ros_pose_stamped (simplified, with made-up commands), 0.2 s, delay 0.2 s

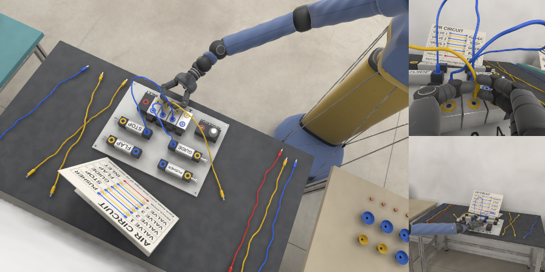R 634 -830 93, 99 -10 -11, -9 -99 8, 2, tips 0 -14 158, 15 7 162, -15 13 160. Base. Camera 1057 -478 1251, -32 -10 -94, -56 82 10
pose: {position: {x: 0.6340, y: -0.8304, z: 0.0927}, orientation: {x: 0.744, y: -0.006, z: 0.665, w: 0.061}}
gripper: {position: 0.0018}
thumb: {thumb_x: 0.0000, thumb_y: -0.0144, thumb_z: 0.1577}
index: {index_x: 0.0152, index_y: 0.0068, index_z: 0.1618}
middle: {middle_x: -0.0152, middle_y: 0.0130, middle_z: 0.1595}
base: {forward: 0.0000, left: 0.0000, turn_left: 0.000}

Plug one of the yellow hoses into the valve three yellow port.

pose: {position: {x: 0.6338, y: -0.8297, z: 0.0809}, orientation: {x: 0.743, y: -0.007, z: 0.666, w: 0.064}}
gripper: {position: 0.0000}
thumb: {thumb_x: 0.0000, thumb_y: 0.0026, thumb_z: 0.1475}
index: {index_x: 0.0152, index_y: -0.0101, index_z: 0.1499}
middle: {middle_x: -0.0152, middle_y: -0.0019, middle_z: 0.1514}
base: {forward: 0.0000, left: -0.0001, turn_left: 0.000}
